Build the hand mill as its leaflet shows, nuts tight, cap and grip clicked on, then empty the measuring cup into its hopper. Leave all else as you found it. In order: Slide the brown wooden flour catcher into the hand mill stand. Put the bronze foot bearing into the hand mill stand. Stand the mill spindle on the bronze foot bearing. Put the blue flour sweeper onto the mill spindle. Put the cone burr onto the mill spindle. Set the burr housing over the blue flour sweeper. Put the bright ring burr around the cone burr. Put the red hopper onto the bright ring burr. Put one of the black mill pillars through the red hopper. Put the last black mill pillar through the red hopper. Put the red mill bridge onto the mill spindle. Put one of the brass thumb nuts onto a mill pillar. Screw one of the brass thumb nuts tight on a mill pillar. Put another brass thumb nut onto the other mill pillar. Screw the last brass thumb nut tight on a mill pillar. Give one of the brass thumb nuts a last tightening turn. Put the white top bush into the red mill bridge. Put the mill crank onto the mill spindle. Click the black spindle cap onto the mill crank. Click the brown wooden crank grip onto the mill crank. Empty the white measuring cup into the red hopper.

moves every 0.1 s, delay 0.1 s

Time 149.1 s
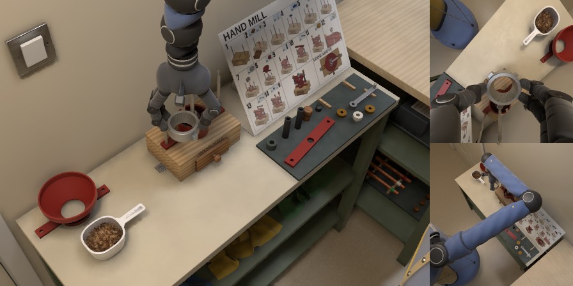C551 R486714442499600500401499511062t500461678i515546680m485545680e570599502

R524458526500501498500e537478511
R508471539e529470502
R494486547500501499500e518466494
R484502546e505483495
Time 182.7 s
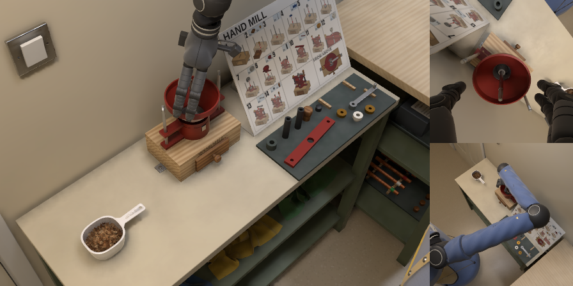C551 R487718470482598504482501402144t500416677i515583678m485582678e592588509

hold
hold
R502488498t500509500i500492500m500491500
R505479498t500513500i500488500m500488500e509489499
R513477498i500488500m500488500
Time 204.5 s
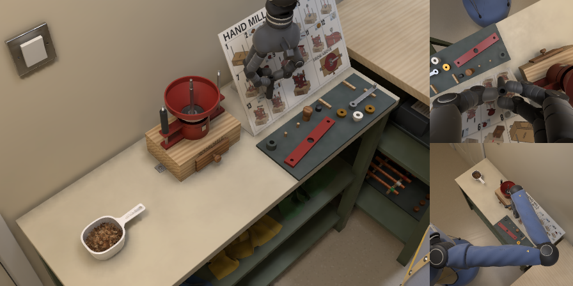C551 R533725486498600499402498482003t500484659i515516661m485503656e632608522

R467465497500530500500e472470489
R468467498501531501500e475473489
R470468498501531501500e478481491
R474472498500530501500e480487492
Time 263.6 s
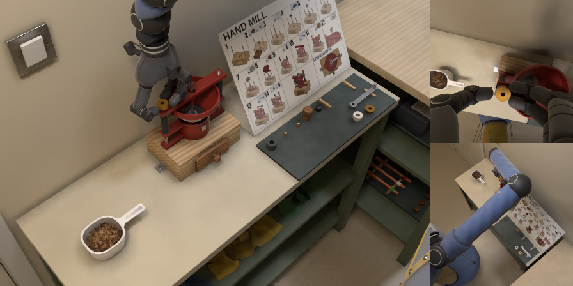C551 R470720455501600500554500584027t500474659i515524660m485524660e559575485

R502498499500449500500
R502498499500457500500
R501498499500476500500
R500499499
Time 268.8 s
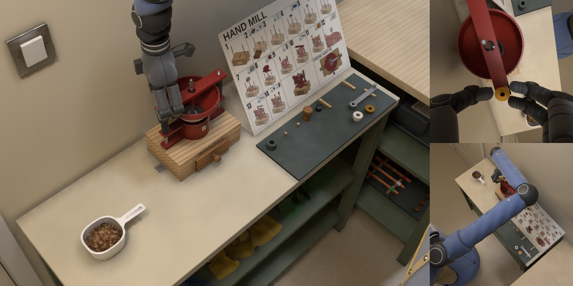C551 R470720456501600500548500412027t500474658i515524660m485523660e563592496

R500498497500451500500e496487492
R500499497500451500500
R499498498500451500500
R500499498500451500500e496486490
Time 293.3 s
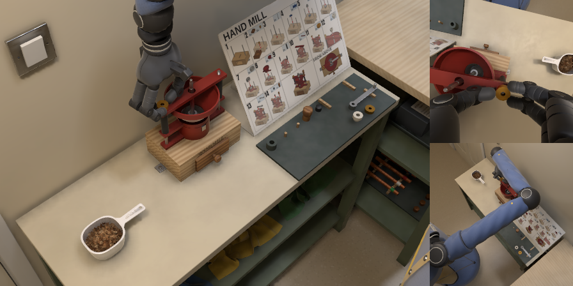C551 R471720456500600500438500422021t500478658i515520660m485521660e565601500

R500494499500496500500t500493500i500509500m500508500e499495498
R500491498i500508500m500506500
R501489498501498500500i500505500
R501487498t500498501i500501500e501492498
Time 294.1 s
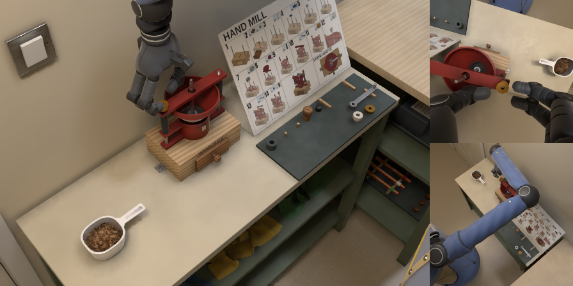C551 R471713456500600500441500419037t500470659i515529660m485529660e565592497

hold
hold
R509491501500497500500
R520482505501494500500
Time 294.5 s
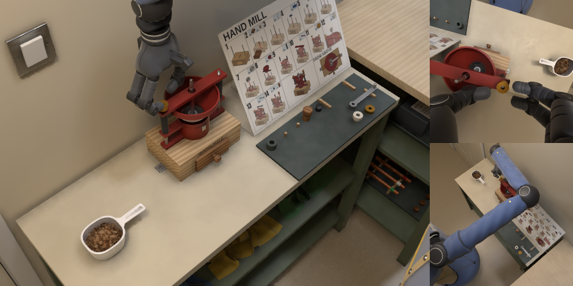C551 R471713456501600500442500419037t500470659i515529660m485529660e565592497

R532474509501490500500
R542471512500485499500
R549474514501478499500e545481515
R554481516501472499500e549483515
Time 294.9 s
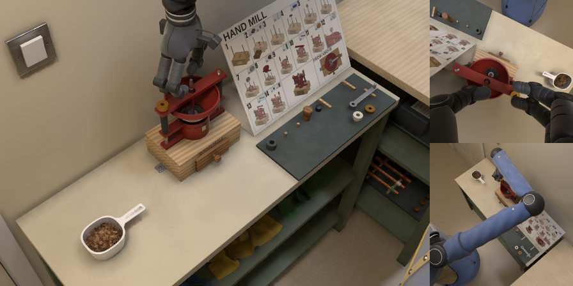C551 R486703461500600501458501409037t500470659i515529660m485529660e579586502

R556492517502469498500
R556502517502469498500
R555512517502469498500
R555519517501470499500e550511517
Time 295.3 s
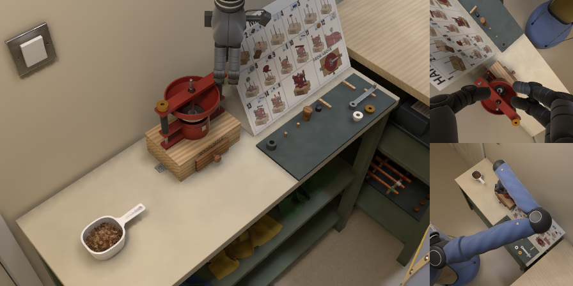C551 R510701469499600504502504400037t500470659i515529660m485529660e601581509

R553525516501471499500e549516517
R551528515502472500500e548522516
R549532514502473500500
R547533514501474500500
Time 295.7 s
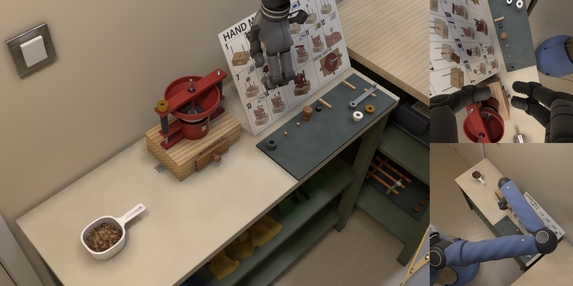C551 R533713476497600505544506410037t500470659i515529660m485529660e623588516

R547535514501475500500
R547536513501475500500e552532508
R547536513501475501500e555533504
R546535513502475501500
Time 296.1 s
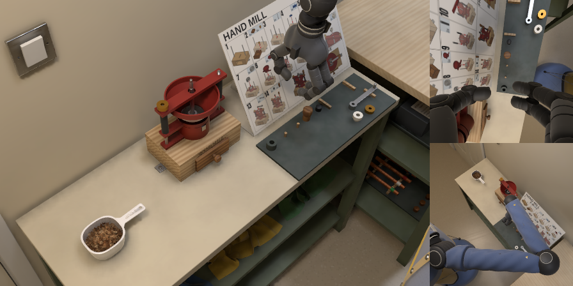C551 R553729482495600504575507434037t500470659i515529660m485529660e645601521

R547535513501476501500
R547534513501476501500
R547532514501476501500
R548530513501476501500
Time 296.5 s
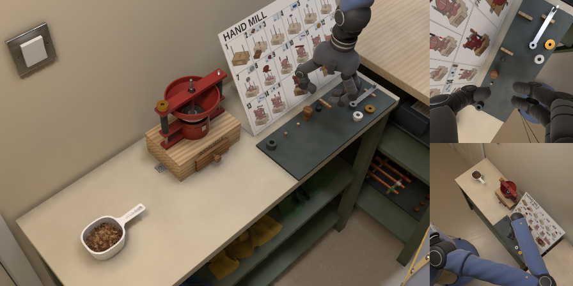C551 R573744489491600503593509465037t500470659i515529660m485529660e671617520

R547526513501477501500
R546523513501478501500
R545520512500480501500
R544516512500484501500
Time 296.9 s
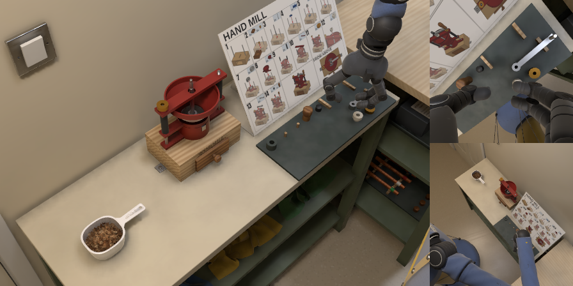C551 R593756495489599500599511498037t500470659i515529660m485529660e700634511

R539512511501489500500
R530507508e534515477
R519502504e519505486
R508500501500500499500e507500495
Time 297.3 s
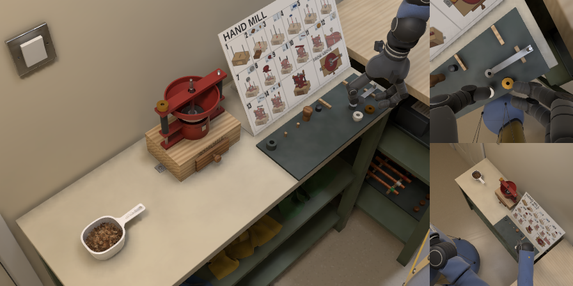C551 R608761499488599498599512512037t500470659i515529660m485529660e721645498

R501499500
hold
hold
hold
R500507501501500501500
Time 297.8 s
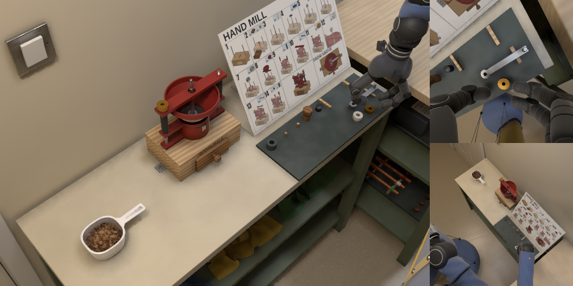C551 R609761499489599498599512512037t500470659i515529660m485529660e722645497

R499515503e497493503
R499517503e493489506
R499514500e493493505
R500508499e498498501
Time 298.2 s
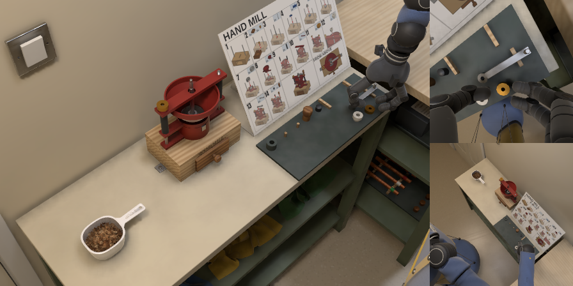C551 R609766501488599499599512512037t500470659i515529660m485529660e720642499

Re502499499
hold
hold
hold
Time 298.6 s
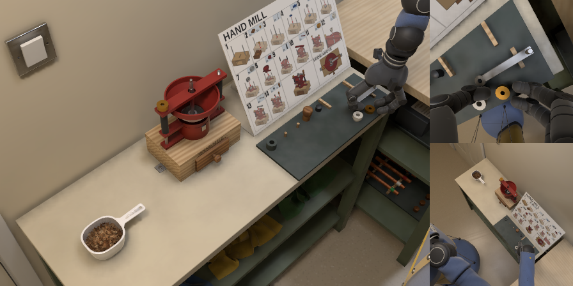C551 R609769501488599499599512512037t500470659i515529660m485529660e719641500

hold
R500499499
R500500499
hold
R500500498e499497501
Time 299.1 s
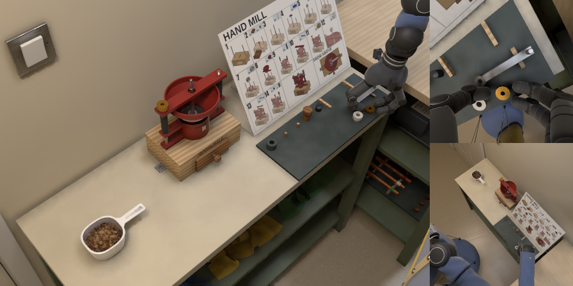C551 R609769501488599499599512512037t500470659i515529660m485529660e719641500

R500500498
R500501499
hold
R500500499
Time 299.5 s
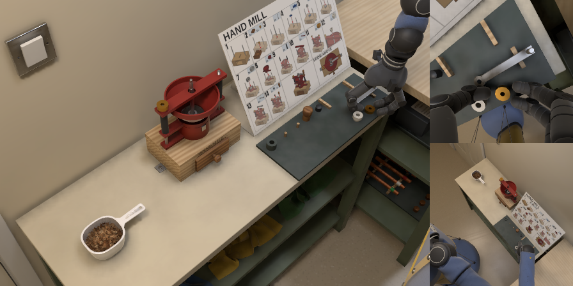C551 R609770501488599499599512512037t500470659i515529660m485529660e718641500

R500500499
R500498499
hold
hold
Rt500499500
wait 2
Rt500504500i500496500m500496500
Rt500505500i500495500m500495500
Rt500505500i500495500m500495500
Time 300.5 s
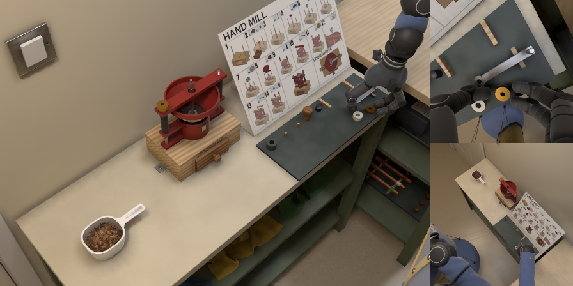C551 R609770501488599499599512512036t500470659i515528660m485528660e718641500

Rt500503500i500495500m500495500
Rt500502500i500495500m500495500
Rt500503500i500495500m500495500
Rt500503500i500495500m500495500
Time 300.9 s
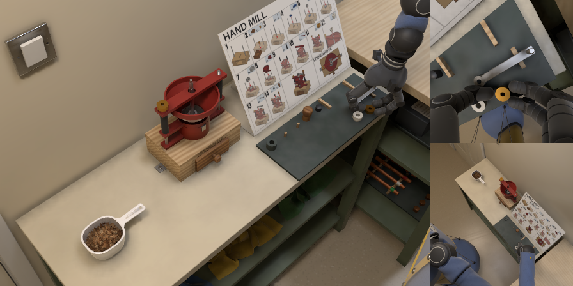C551 R609770501488599499599512512024t500475659i515522660m485522660e718641500

Rt500504500i500495500m500495500
Rt500499500i500495500m500500499
Rt500501499i500499499m500498499
Rt500504497i500498498m500496498
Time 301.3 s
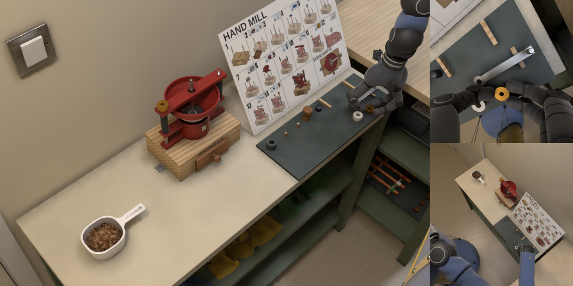C551 R609770501488599499599512512018t500477659i515517661m485518661e718641500

Rt500507497i500497498m500494498
Rm500495498
Ri500496498m500495498
Rt500506497i500496498m500494498
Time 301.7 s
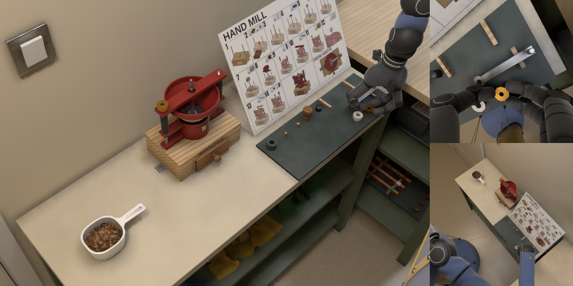C551 R609770501488599499599512512016t500478658i515516660m485517660e718641500

hold
Ri500496499
hold
hold
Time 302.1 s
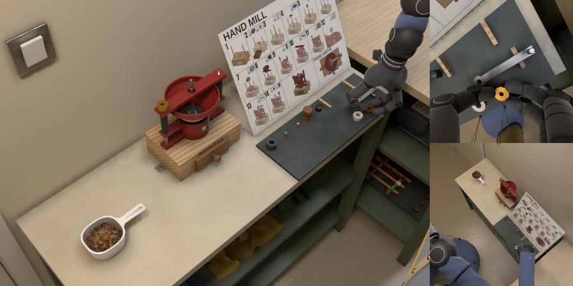C551 R609770501488599499599512512016t500478658i515516659m485517660e718641500

hold
hold
R501492498
R501484498
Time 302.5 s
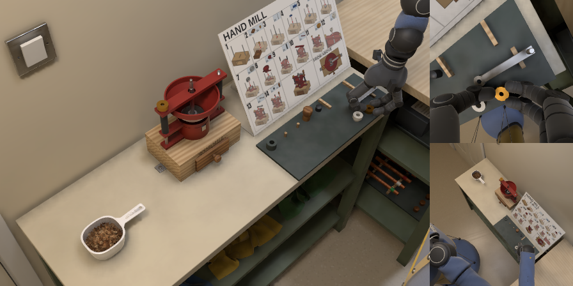C551 R609770501488599499599512512015t500478658i515515660m485517660e718641500

R500482499
R499484499t500507497i500496498m500495498
R500490499
hold
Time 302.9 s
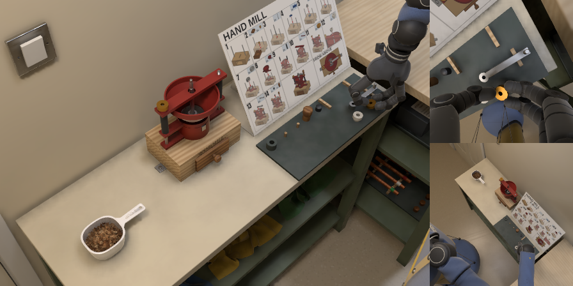C551 R609763501487599499599513512013t500479658i515514659m485516660e721641499

Rt500507497i500496498m500494498
hold
Rt500507496i500495498
hold
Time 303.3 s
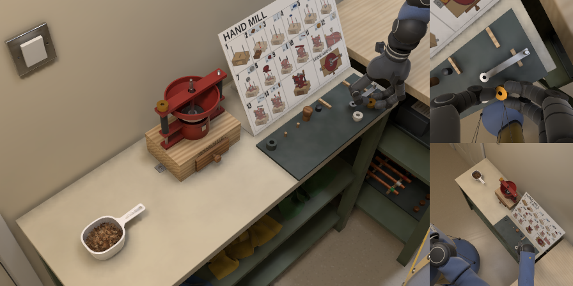C551 R609763501488599499599512512013t500479659i515514659m485515660e721641499

R499497498500501500500t500508495
R494493493500505500500
R488489489501511500500
R485488486501519501500t500509495i500495498m500494498
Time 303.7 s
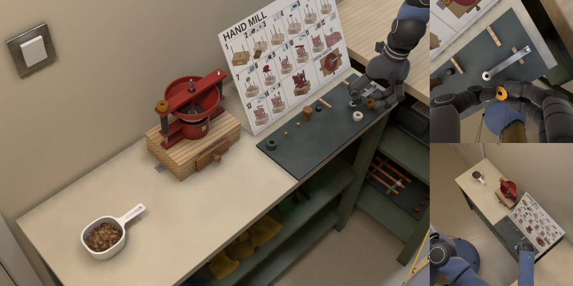C551 R607761499488599499599512507013t500479659i515514659m485515660e720640499

R483490485500525501500
R483493486500528501500
R484495487500530502500
R486497488501531502500
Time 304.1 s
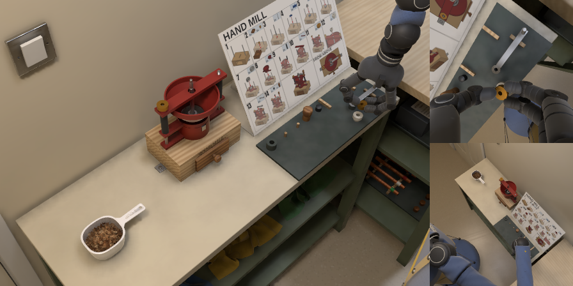C551 R600758494487599505594514470012t500480659i515514660m485515660e713639504

R486498488501530501500
R486499489501530501500
R487500490501531501500e468495517
R487502490501531501500e464494517
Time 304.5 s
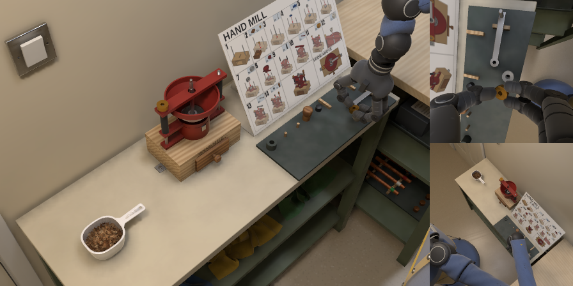C551 R594759490489599512571516431012t500479659i515514660m485515660e701638510

R487502491501531501500e462496516
R489503491501531501500e461495515
R489503492501531501500e460496512
R488503493501531500500e456497514
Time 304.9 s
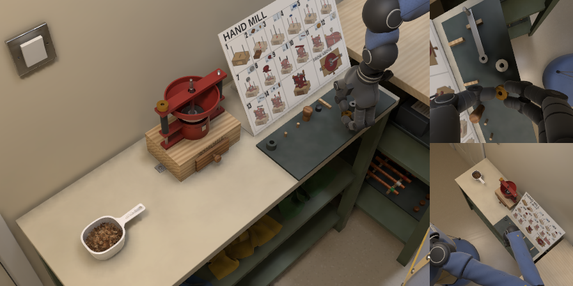C551 R589760486494598517532518407013t500479659i515514660m485515660e684635518

R488504493501530500500e457499511
R488503493501530500500e457497510
R488502492501531500500
R488502492501531500500
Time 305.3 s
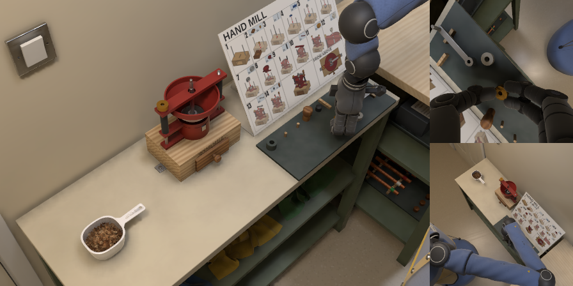C551 R584763484502598519488519403013t500479660i515514660m485515660e664634523

R488502492501531500500t500510493
R488501492501529499500
R487501491501525499500
R490505493501515499500e476502501
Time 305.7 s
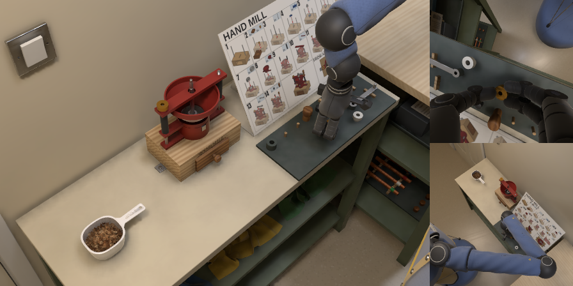C551 R579764481511598517447521418013t500479659i515514660m485515660e647633525

R493508494e485503501
R496506496500501501500e496502501
R500502498
hold
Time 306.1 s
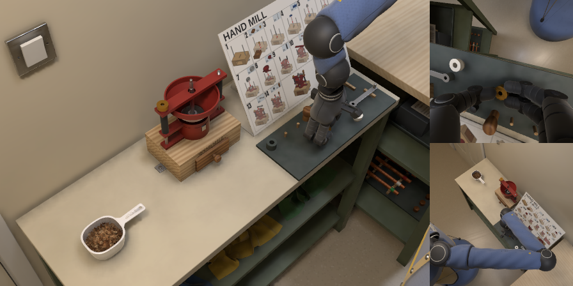C551 R576767479513598517440521423013t500479659i515514660m485515660e638634525

hold
hold
hold
R500500499
Rm500495499
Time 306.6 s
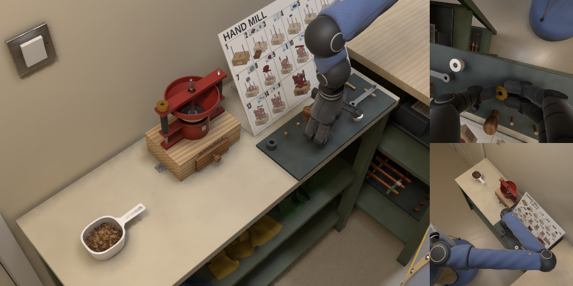C551 R576767480513598517440521423013t500479659i515514660m485515660e639634525

R500500498
R500500498
R500501499
hold
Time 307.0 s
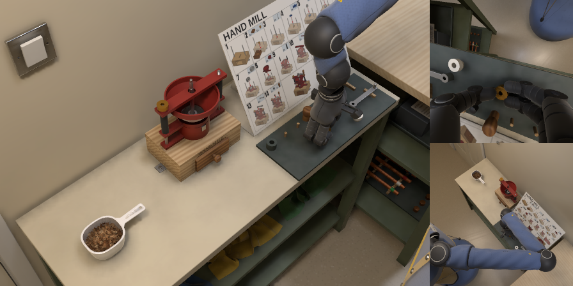C551 R576768480513598517440521423013t500479659i515514660m485515660e638634525

R501500498
R501500498
R500500499
R500500499
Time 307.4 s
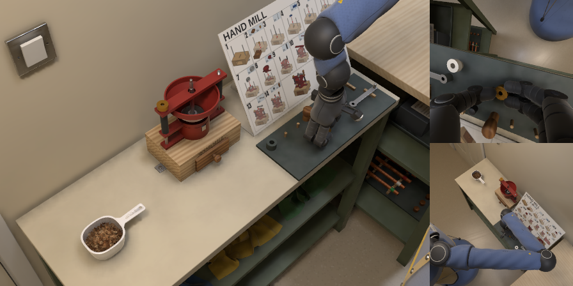C551 R576769480513598517440521423013t500479659i515514660m485515660e638635525

R500500498
R500500498
R500500499
R500500499
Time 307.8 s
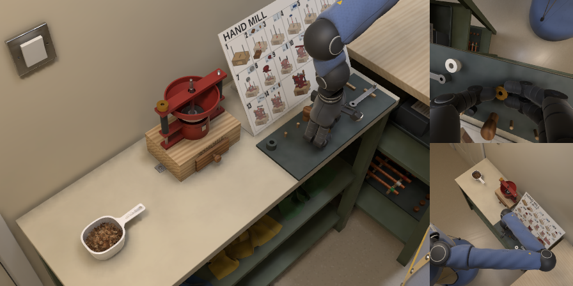C551 R576769479513598517440521423013t500480659i515514660m485515660e638635525

R500498499
hold
hold
hold
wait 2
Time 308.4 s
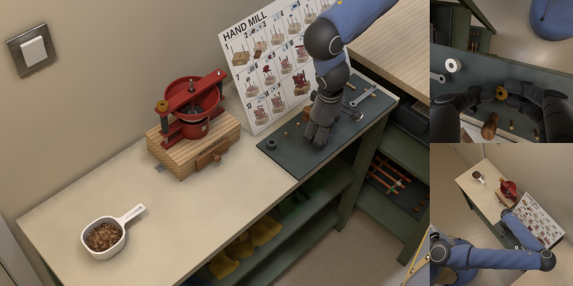C551 R576769480513598517440521423013t500480659i515514660m485515660e638635525

Rt500508495i500497499m500496499
Rt500503499i500499500m500498500
Rt500499500i500501500m500501500
Rt500498500i500502500m500502500
R501499499t500496500i500504500m500504500
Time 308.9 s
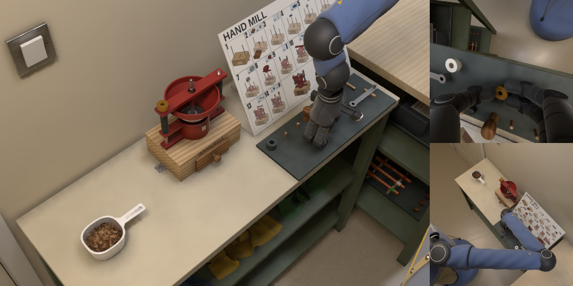C551 R576769480513598517440521423014t500479660i515515660m485516661e638635525

Rt500495500i500505500m500505500
Rt500491500i500514500m500512500
Rt500494499i500513499m500511499
Rt500497499i500508500m500507499
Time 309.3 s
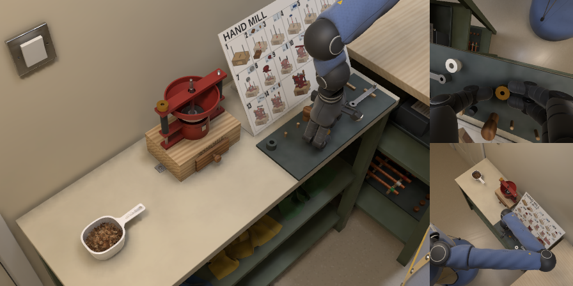C551 R576769480513598517440521423031t500471660i515524660m485525661e638635525

Ri500502500m500502499
Rm500499500
hold
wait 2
R500498498498500502500
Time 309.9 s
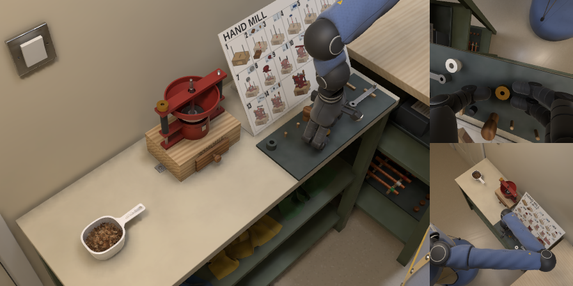C551 R576769480513598517440521423036t500470659i515529660m485528660e638635525

R500497498494500504500
R502495499491500506500
R502495500491500508500
R501496499492500507500
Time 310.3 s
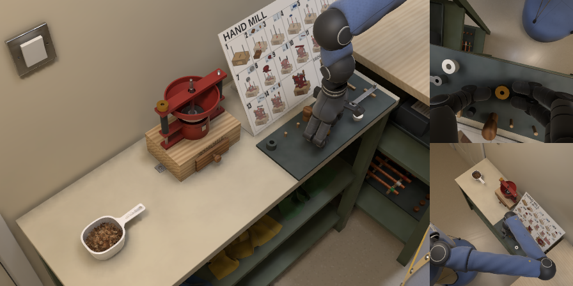C551 R576768479507600508439510422036t500470659i515528660m485528660e649636525

R500496499494500505500
hold
R500498499499500501500
hold
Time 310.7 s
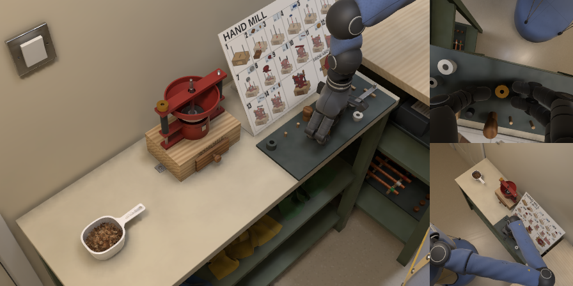C551 R576767479501600501438501421036t500470659i515528660m485528660e662636523

hold
hold
R499503500
R498506500499500501500
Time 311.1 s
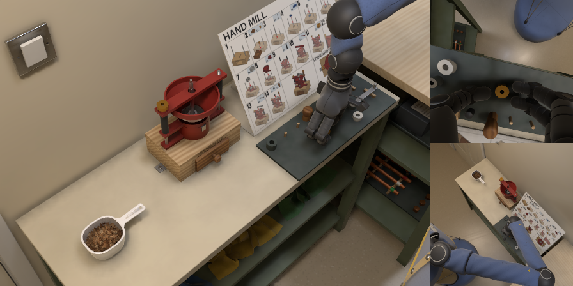C551 R576768479500600500438501421036t500470659i515528660m485528660e663636523

R499504500
hold
hold
hold
hold
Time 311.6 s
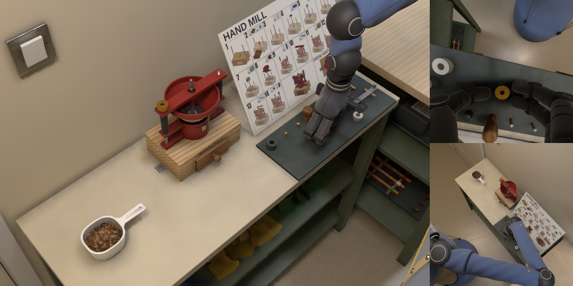C551 R576769480500600499438499421036t500470659i515528660m485528660e663637523

R500499499
R500500499
hold
R500500498
R500501498
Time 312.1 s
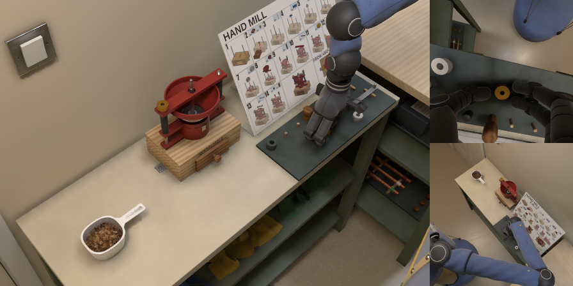C551 R576770480500600499438499421036t500470659i515528660m485528660e663637523

hold
R501500499
R501500499
R500501499
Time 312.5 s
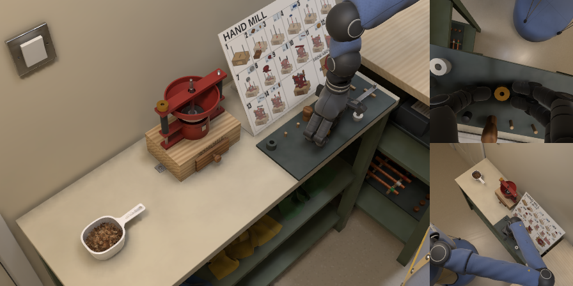C551 R576771479500600499438499421036t500470659i515528660m485528660e663638523

hold
R500498499
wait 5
Rt500502500i500498500m500498500
Rt500505500i500495500m500495500
hold
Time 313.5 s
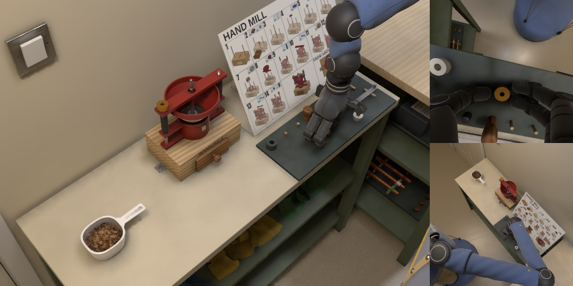C551 R576771480500600499438499421035t500470659i515528660m485528660e663638523

Rt500504500i500495500m500495500
Rt500503500i500495500m500495500
Ri500495500m500495500
Rt500503500i500495500m500495500
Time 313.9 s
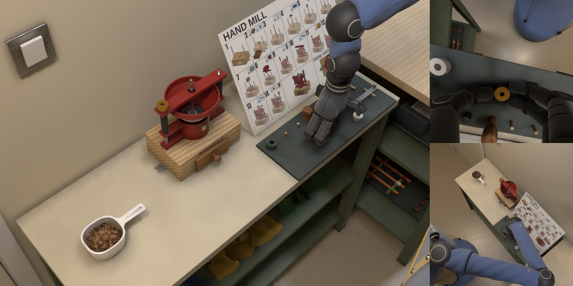C551 R576771480500600499438499421024t500476659i515522660m485522660e663638523

Rt500499500i500495500m500495500
Ri500501500m500499500
Rt500502498i500499499m500499499
Rt500507497i500497498m500497498
